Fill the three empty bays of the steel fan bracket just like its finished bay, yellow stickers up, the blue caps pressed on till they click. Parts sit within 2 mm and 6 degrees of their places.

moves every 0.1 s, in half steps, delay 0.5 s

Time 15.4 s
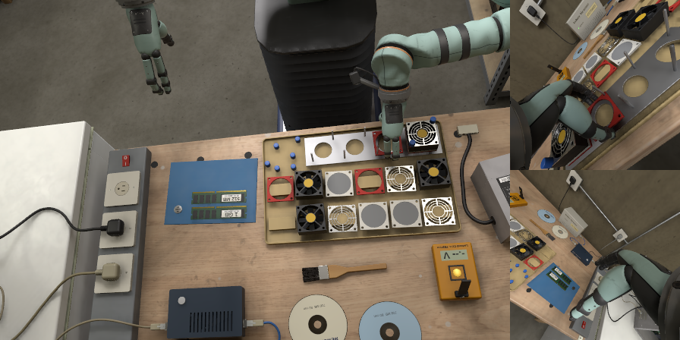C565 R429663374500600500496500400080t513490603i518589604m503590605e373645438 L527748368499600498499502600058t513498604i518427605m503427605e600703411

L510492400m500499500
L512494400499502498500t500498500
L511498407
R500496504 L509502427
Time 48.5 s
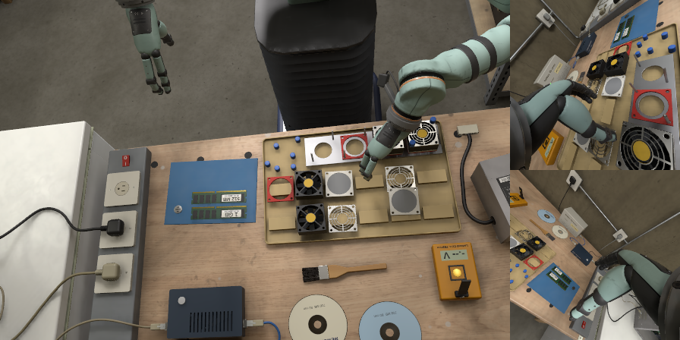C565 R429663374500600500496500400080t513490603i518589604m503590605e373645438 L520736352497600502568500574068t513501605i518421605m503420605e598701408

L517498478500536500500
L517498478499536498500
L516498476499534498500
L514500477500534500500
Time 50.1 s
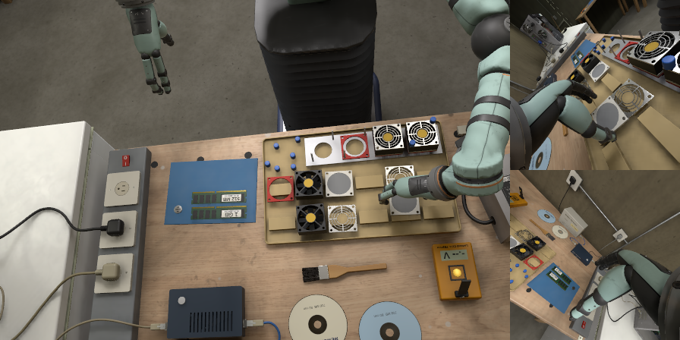C565 R429663374500600500496500400080t513490603i518589604m503590605e373645438 L532743333498600504600502497068t513501605i518421605m503420605e579703396

L502504504
L502502504
L499502503
L499502503
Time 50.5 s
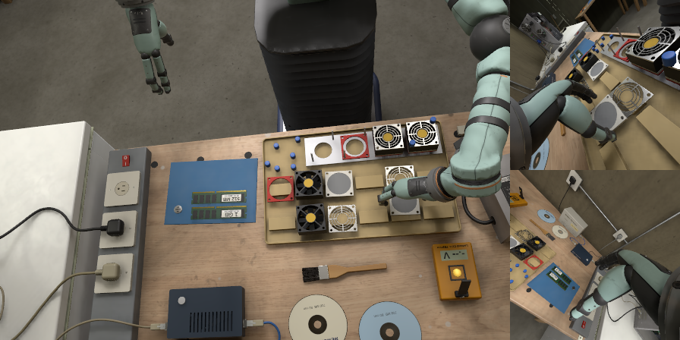C565 R429663374500600500496500400080t513490603i518589604m503590605e373645438 L532746333499600504600501497068t513501605i518421605m503420605e578704397

L501504502
L502504504
hold
hold
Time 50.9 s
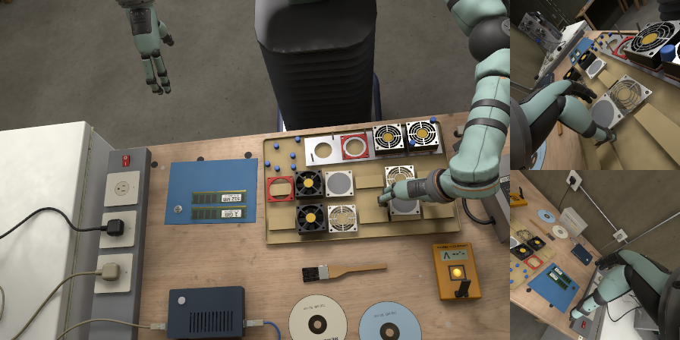C565 R429663374500600500496500400080t513490603i518589604m503590605e373645438 L532747333499600504600501497068t513501605i518421605m503420605e578705397

hold
Lt500495500i500505500m500505500
hold
Li500505500m500505500
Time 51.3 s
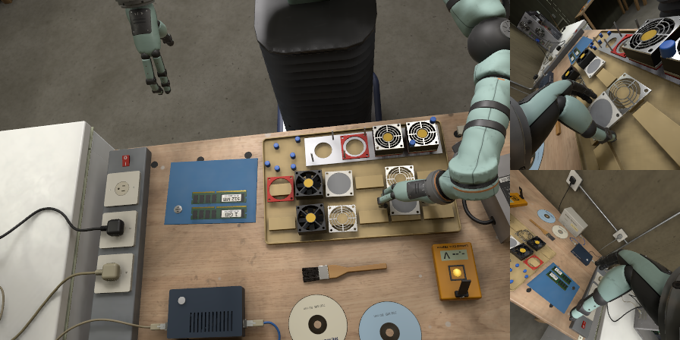C565 R429663374500600500496500400080t513490603i518589604m503590605e373645438 L532749333499600504600501497068t513501605i518421605m503420605e578706397

Lt500495500i500505500m500505500
Lt500499500i500505500m500505500
Lt500497500i500502500m500501500
L501494502t500496500m500499500
L501488502
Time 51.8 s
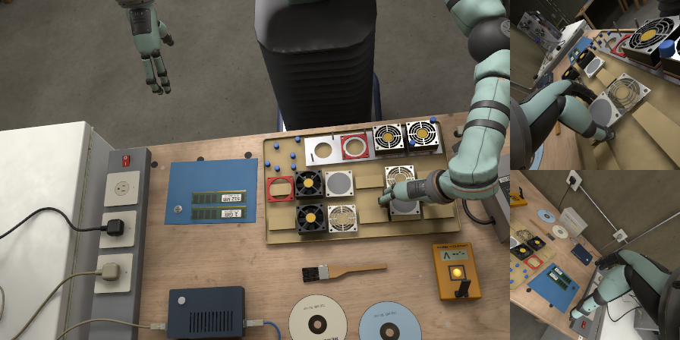C565 R429663374500600500496500400080t513490603i518589604m503590605e373645438 L532749333499600504600501497060t513497605i518425605m503425605e578706397

L502484504
L502484504
L500476504
L497462508
L492456516500494500500
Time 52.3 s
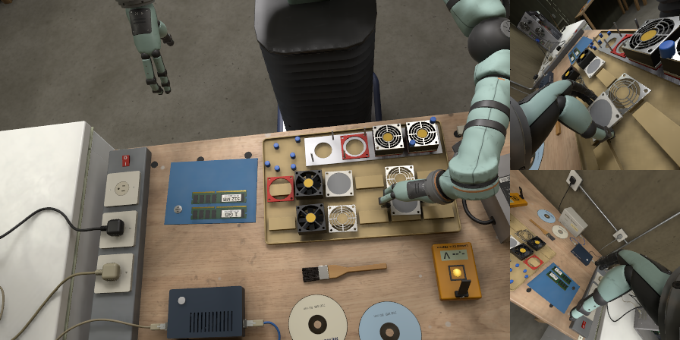C565 R429663374500600500496500400080t513490603i518589604m503590605e373645438 L532748333499600504600501497058t513496604i518427605m503426605e578706397

L487460525500484500500
L484470528500474500500
L485482526500468500500
L487488525500466500500
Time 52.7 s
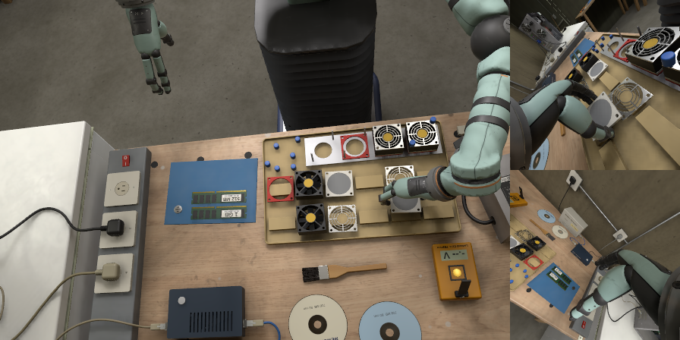C565 R429663374500600500496500400080t513490603i518589604m503590605e373645438 L532744333499600504600501497058t513496604i518426605m503425605e579704397

L487492525500466500500
L486494523500466500500
L487498525500466500500e526492515
L485498526498466501500
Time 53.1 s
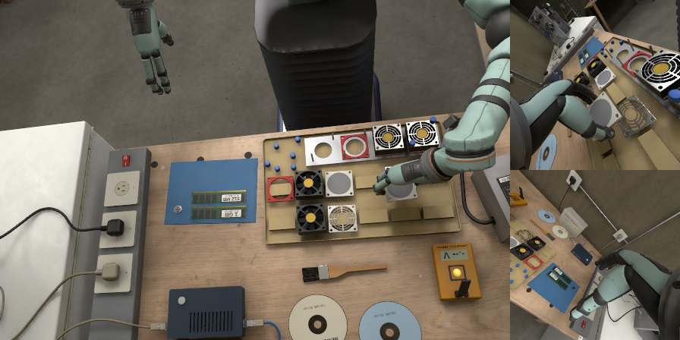C565 R429663374500600500496500400080t513490603i518589604m503590605e373645438 L529737338499600503599501512058t513496604i518426605m503425605e586702400

L485496526498466501500
L485496526501466502500
L485498526501466502500
L484498524500468500500
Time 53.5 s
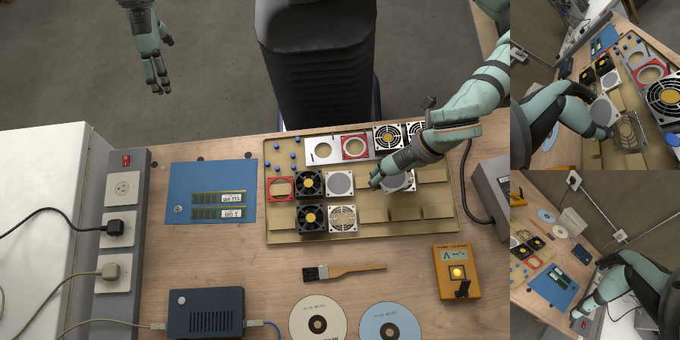C565 R429663374500600500496500400080t513490603i518589604m503590605e373645438 L526736343499600503592500538058t513496604i518426605m503425605e593702404

L484498524499466498500
L485496526500466500500
L485496526500466500500
L487496525500466500500
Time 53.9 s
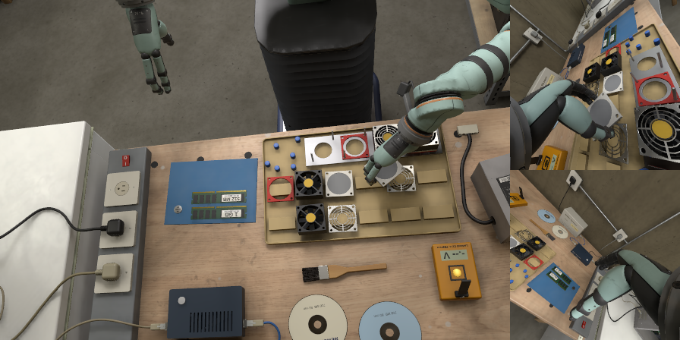C565 R429663374500600500496500400080t513490603i518589604m503590605e373645438 L522736348498600502579501561058t513496604i518426605m503425605e598700407

L485498526500466500500
L484496524499466498500
L484496524499464498500
L484498524500464500500
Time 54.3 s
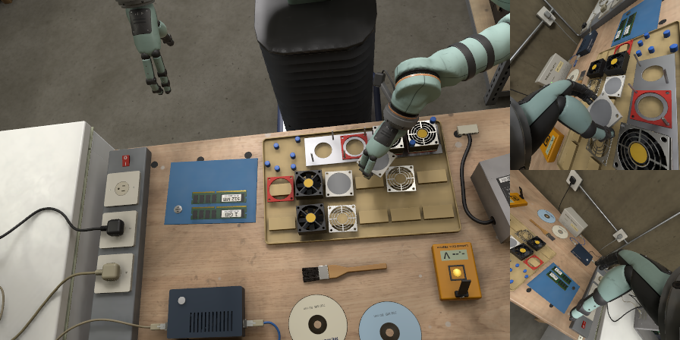C565 R429663374500600500496500400080t513490603i518589604m503590605e373645438 L519736354498600501560500580058t513496604i518426605m503425605e598699408

L484498524500466500500
L487498525500466500500
L488498522499466498500
L486500523499472498500
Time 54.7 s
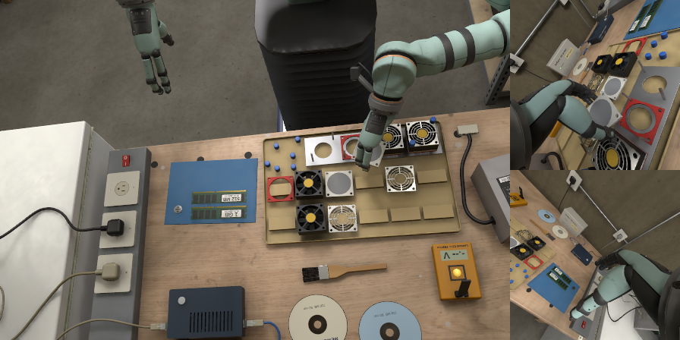C565 R429663374500600500496500400080t513490603i518589604m503590605e373645438 L515736359499600500537501593058t513496604i518426605m503425605e596698405

L485502526500482500500
L488502522500490500500
L494500511
hold
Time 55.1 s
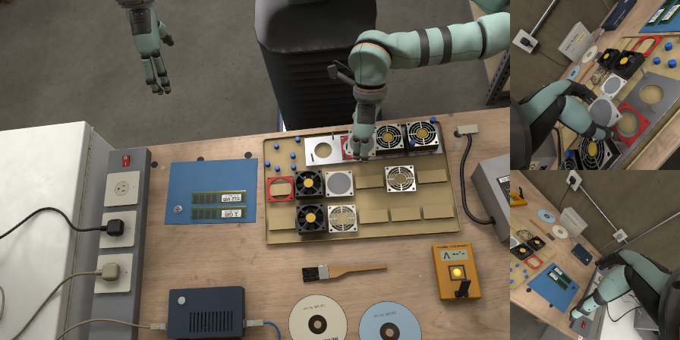C565 R429663374500600500496500400080t513490603i518589604m503590605e373645438 L512736363499600499511501599058t513496604i518426605m503425605e590697401

hold
L501500502501500497500t501495500i500503500m500502500
L501502502500500496500t501490500i500506500m500504499
L501506502500500496500t501484499i499510500m500506499
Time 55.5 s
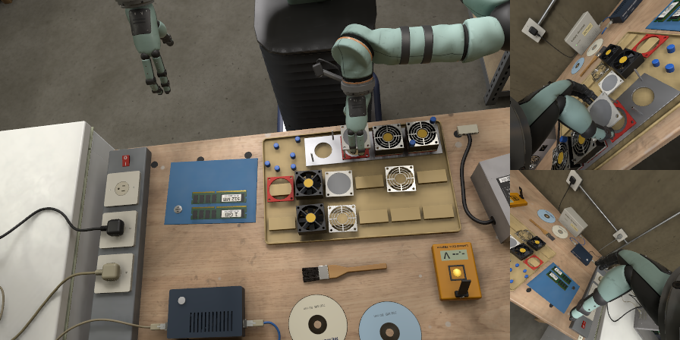C565 R429663374500600500496500400080t513490603i518589604m503590605e373645438 L509737368500600498498502600058t513496604i518426605m503425605e584695397

L501510502t501483499i499511500
L501522502t501482499i500513500m501507500
L501534502
L501538502
L501536502i499512499m500507499
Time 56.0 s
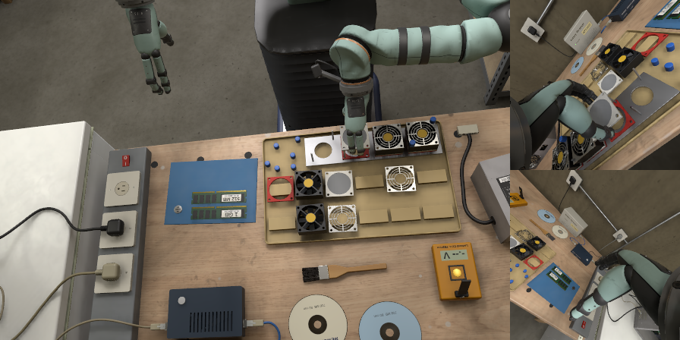C565 R429663374500600500496500400080t513490603i518589604m503590605e373645438 L509738368501600499498501600057t513495604i518426605m503426605e583695396

L501520502
L502504504
hold
hold
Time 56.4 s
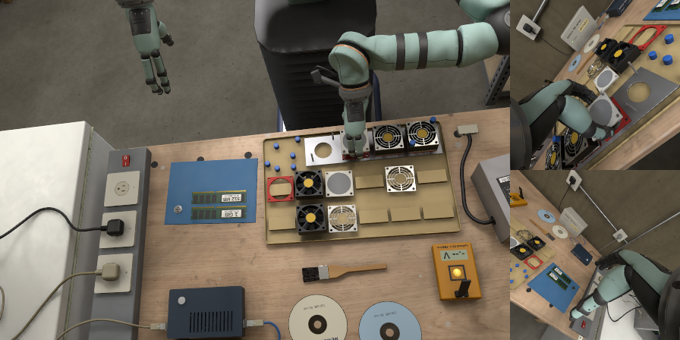C565 R429663374500600500496500400080t513490603i518589604m503590605e373645438 L509743368503600499498501600055t513495604i518427606m504427605e582699397

Lt501486500i500509500m500505500
Lt500495500i500503500m500502500
L502496504t500501500i500499500m500499500
L501492502t500501500i500499500m500499500
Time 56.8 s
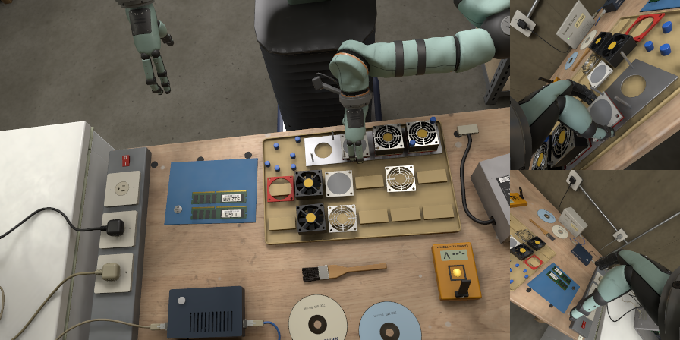C565 R429663374500600500496500400080t513490603i518589604m503590605e373645438 L509748368502600499498501600055t513495605i517428605m503427605e582703398

L499474498t500502500i500499500m500498500
L494456492t500502500i500498500m500498500
L478450468t500503500i500497500m500497500
L462452440
L451470425499500503500
L446488416
L447496414499498503500t500499500
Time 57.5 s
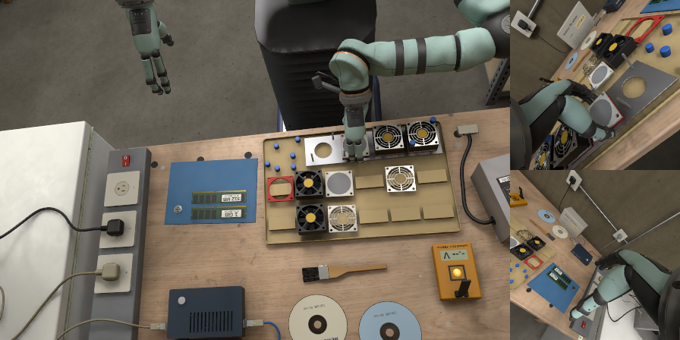C565 R429663374500600500496500400080t513490603i518589604m503590605e373646438 L509746367502600499498501600059t513497605i518425605m503425605e582701397

L448496416497498503500
L448498418
L449502419
L461508438
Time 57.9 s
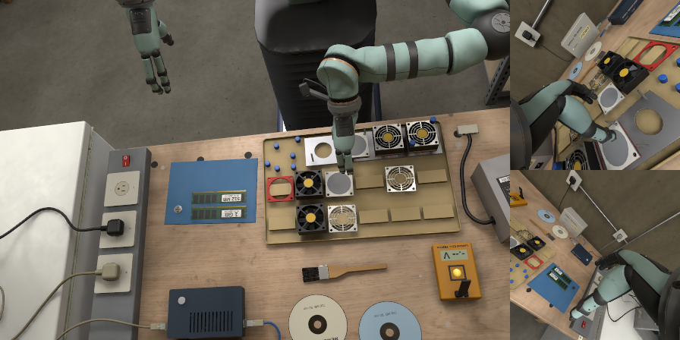C565 R429663374500600500496500400080t513490603i518589604m503590605e373645438 L501738356502600500498500600065t513500605i518423605m503422605e574696393

L475512461
L490508480
hold
L503498503
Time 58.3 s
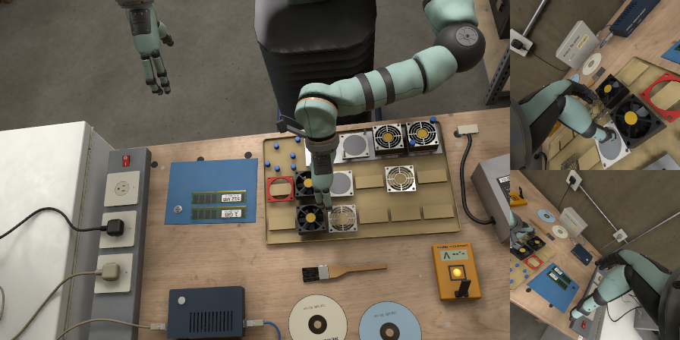C565 R429663374500600500496500400080t513490603i518589604m503590605e373645438 L489737336501600500497500600064t513499605i518423605m503422605e557697389

hold
L501498502498498501500
L501508502
L503516501
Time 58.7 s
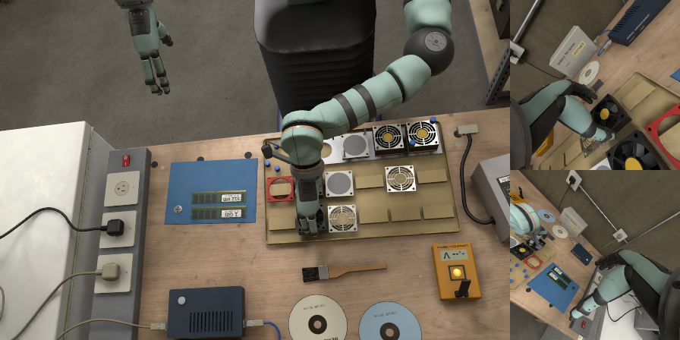C565 R429663374500600500496500400080t513490603i518589604m503590605e373645438 L482740326501600500497500600064t513499605i518423605m503422605e546697389

L503520501
L503520503499500503500
L503510503
L503500503500500500500
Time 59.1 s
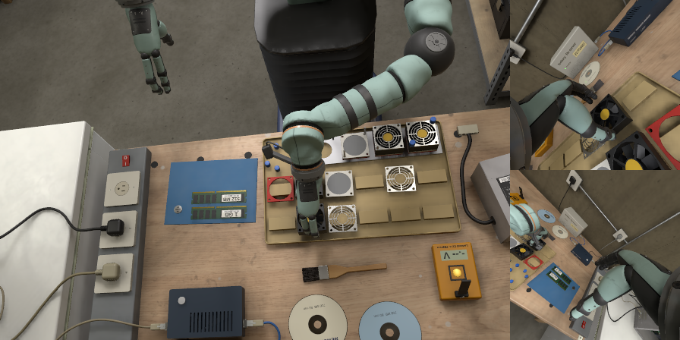C565 R429663374500600500496500400080t513490603i518589604m503590605e373645438 L482740326500600498497502600064t513499605i518423605m503422605e546697389

hold
hold
L501496502t500497500i500502500m500503500
Lt500495500i500505500m500505500
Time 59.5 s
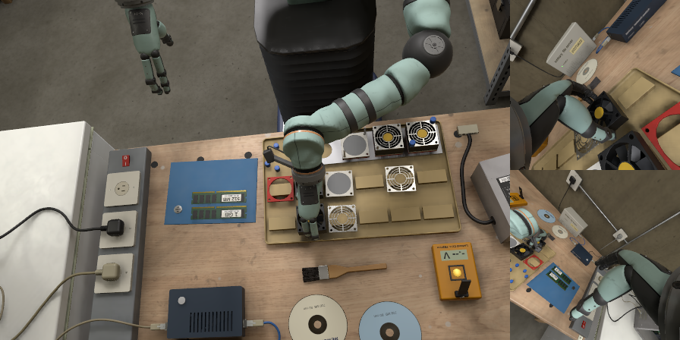C565 R429663374500600500496500400080t513490603i518589604m503590605e373645438 L482745325500600498496502600064t513499605i518423605m503422605e546700390

Lt500495500m500505500
Lt500495500i500505500m500505500
Lt500495500i500503500m500501500
Lt500485499i500508500m500504499
Lt501476497i500514499m500507499
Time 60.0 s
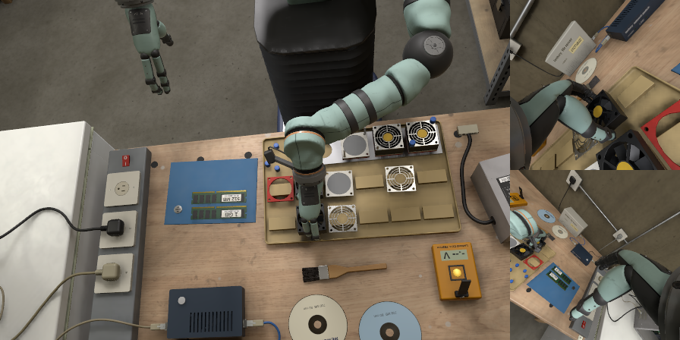C565 R429663374500600500496500400080t513490603i518589604m503590605e373645438 L482745325500600498496502600063t513499605i518423605m503423605e546700390

Lt501474497i499516499m500508499
L503494503t502474496i499518498m500511498
L504474505
L506454510t502474496m500511499
L520440533m500510499
L536436556t501476497i500516499
L549458575t501477497i500515499m501509499e573486504
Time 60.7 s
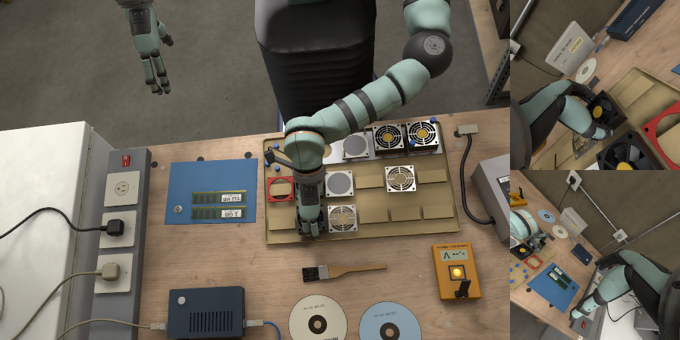C565 R429663374500600500496500400080t513490603i518589604m503590605e373645438 L482745325500600498496502600055t513494604i518427605m503426605e546700390

L558482588502502499500t501478497i500514499m501508499e580494510
L560494592t500479497e580498514
L560500592t500479498
L557500591504502498500i500513499
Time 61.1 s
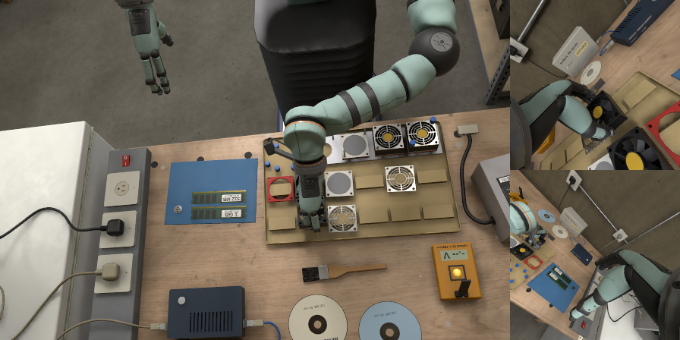C565 R429663374500600500496500400080t513490603i518589604m503590605e373645438 L484737329500600498496502600054t513494605i517427605m503427605e550697389

L556500587
L545502572
L532506552t502478497i499514499
L517504525502500499500t502475497i499515499m500509499
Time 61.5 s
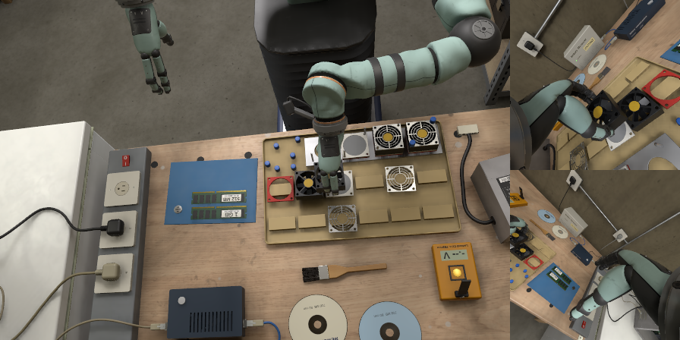C565 R429663374500600500496500400080t513490603i518589604m503590605e373645438 L496732347499600497497503600054t513494604i518427605m504427605e568695391

L506500508i499516499
hold
hold
L499500503t502474496
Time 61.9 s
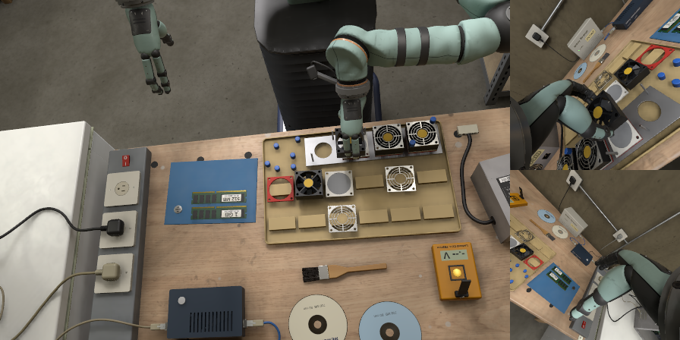C565 R429663374500600500496500400080t513490603i518589604m503590605e373645438 L507732365499600497499503600055t512495605i518428605m504427605e582694396

L499502503t502473496
L501504502i500517498
L501510502
L501520502t502474496i499516498
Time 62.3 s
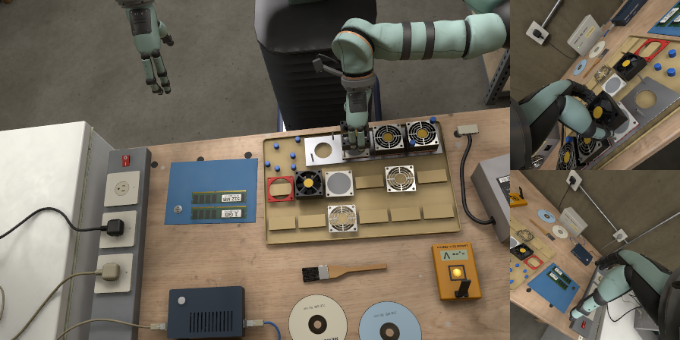C565 R429663374500600500496500400080t513490603i518589604m503590605e373645438 L509733368500600498499502600054t512494605i518428605m504427605e584694397

L501530502501500502500
L501532502t502476497i499515499
L502530504
L502516504t502478497i500514499
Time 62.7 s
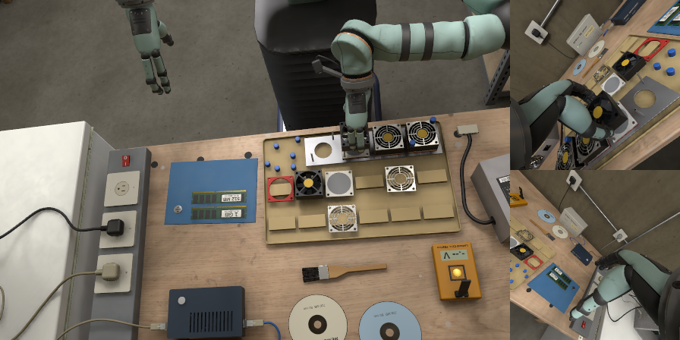C565 R429663374500600500496500400080t513490603i518589604m503590605e373645438 L509734368500600498499502600054t513494605i518427605m504427605e584694397

Lm500508499
L501498502
hold
Lt501483499i500511500m500506500
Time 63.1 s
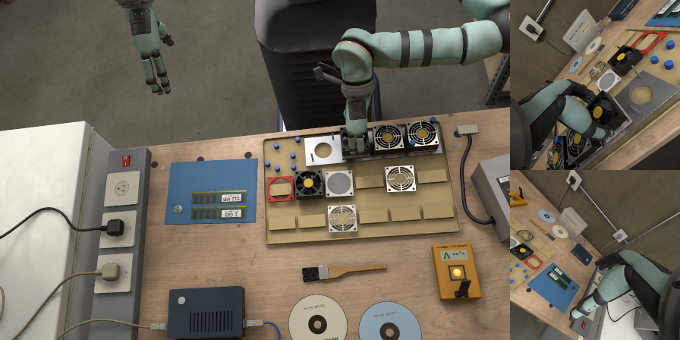C565 R429663374500600500496500400080t513490603i518589604m503590605e373645438 L509741368499600499498501600054t513494605i517427605m504427605e584699398

Lt500494500i500504500m500502500
L501496502t500501500i500499500m500499500
Lt500501500i500499500m500499500
L501492502t500501500i500498500m500498500
L502474504t500502500i500498500m500497500
L506456498t500504500i500496500m500496500
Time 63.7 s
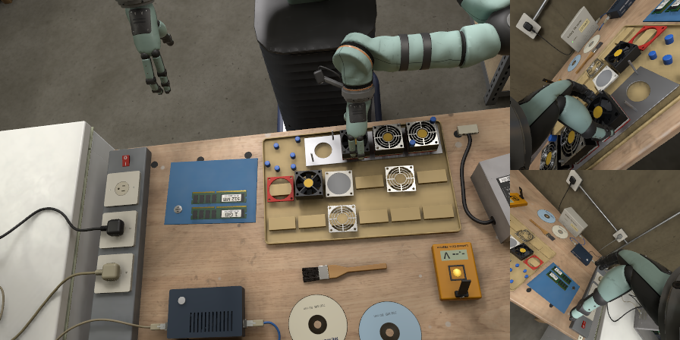C565 R429663374500600500496500400080t513490603i518589604m503590605e373645438 L509743368499600498499501600056t513495604i518427605m503426605e584701398

L529456475i500497500m500498500
L554466452t500502500i500499500
L568480439499502498500
L573494435t500499500
L572510438500502500500
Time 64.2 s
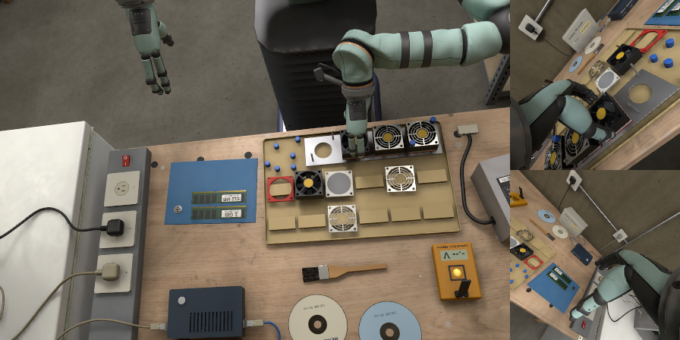C565 R429663374500600500496500400080t513490603i518589604m503590605e373645438 L509740368499600498499502600061t513497604i518424605m503424605e584699398

L561524444498502501500
L536534468497502499500
L513538490
L501524502
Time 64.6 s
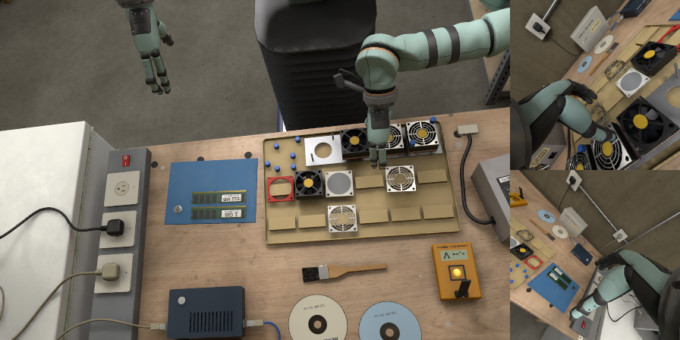C565 R429663374500600500496500400080t513490603i518589604m503590605e373645438 L521734356500600499500501600065t513500604i518422605m503422605e592695402

hold
L499498503
hold
L501500502
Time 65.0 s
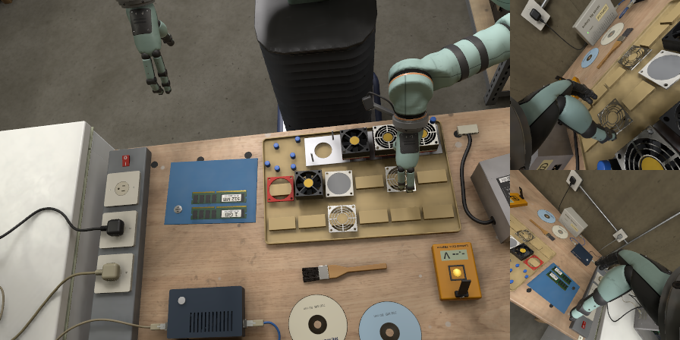C565 R429663374500600500496500400080t513490603i518589604m503590605e373645438 L532741346500600499501501600064t513499604i518423605m503422605e598698407

L501510502
L501522502501500502500
L500528500
L499526503
L499514503
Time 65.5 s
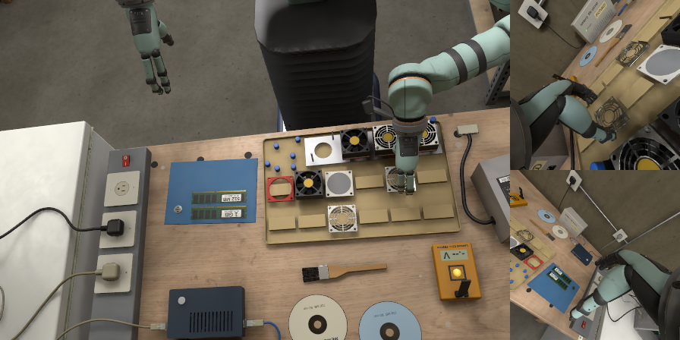C565 R429663374500600500496500400080t513490603i518589604m503590605e373645438 L532743346500600498501502600064t513499604i518423605m503422605e598700407

hold
L501498502
hold
Lt500497500i500503500m500503500
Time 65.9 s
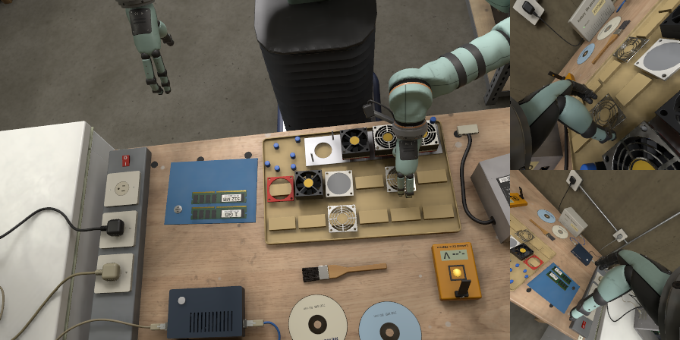C565 R429663374500600500496500400080t513490603i518589604m503590605e373645438 L532748346499600499501501600064t513499604i518423605m503422605e597702408

Lt500495500i500505500m500505500
Lt500495500i500505500m500505500
Lt499495500i500505500m500505500
Lt500497500i500501500m500501500
Lt500496500i500501500
